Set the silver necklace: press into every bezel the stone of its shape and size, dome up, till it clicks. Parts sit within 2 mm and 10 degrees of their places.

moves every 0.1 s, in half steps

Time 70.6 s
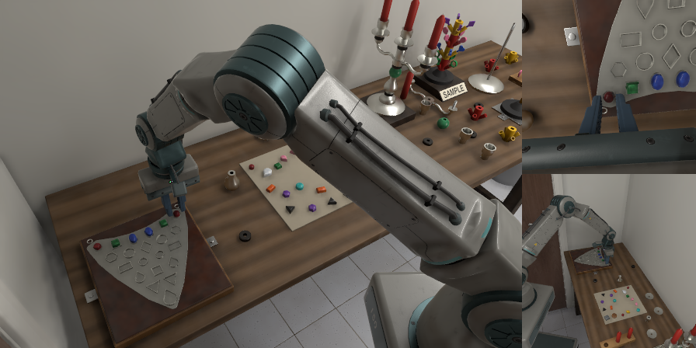C546 R456679393500600500413500450019e503565343

R500500500
R501506498
R501512498
R500518500
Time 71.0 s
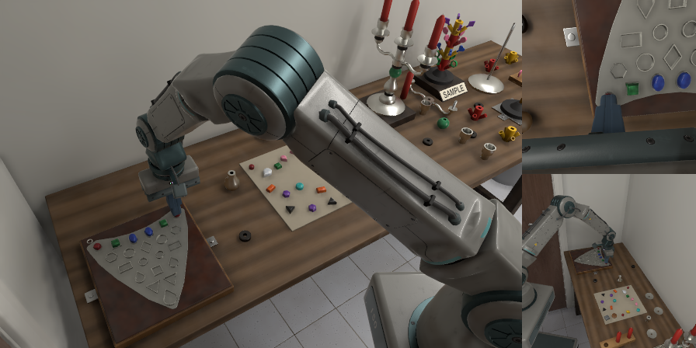C546 R457680393499600500413499450000e503565343

R500524500
R500530500
R500530500
hold
hold
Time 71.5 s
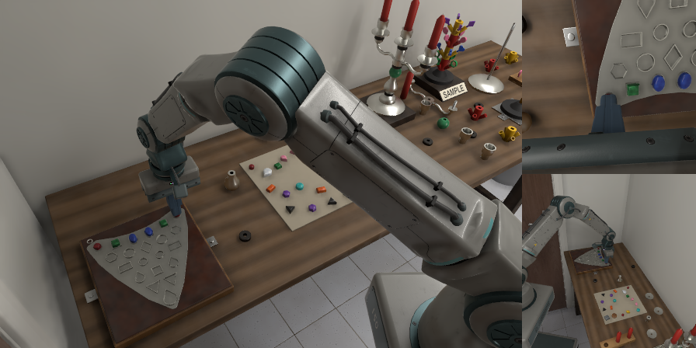C546 R457681393499600500413499450000e503566343

R500516500
R500504500
R500490500
R503478503500500500525
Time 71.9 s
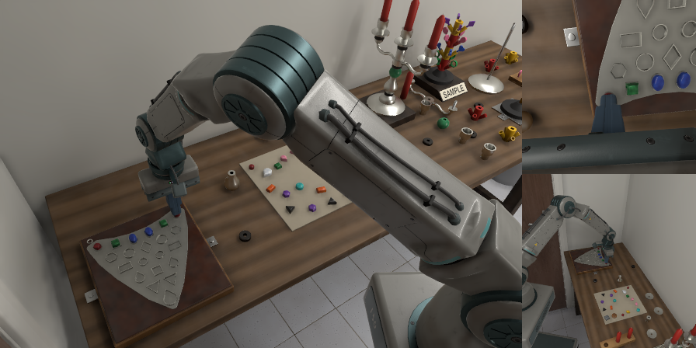C546 R457679393500600500413500450000e503565343

R521468506
R541466513500498500500
R565470522500494500500
R584476527500490500500
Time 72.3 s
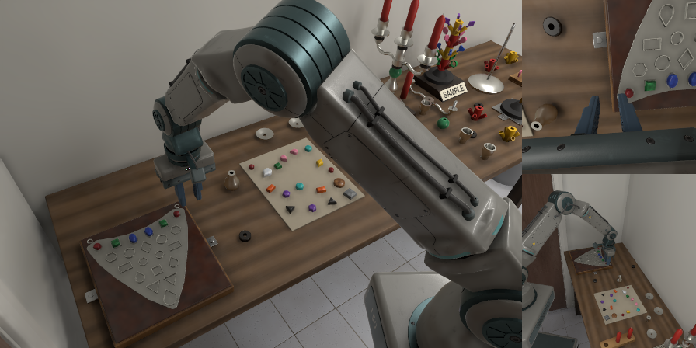C546 R467673396500600500415500448025e508558343

R596482531500488500500
R600488532501486498500
R602496533501486498500
R602504533500488500500e543480530
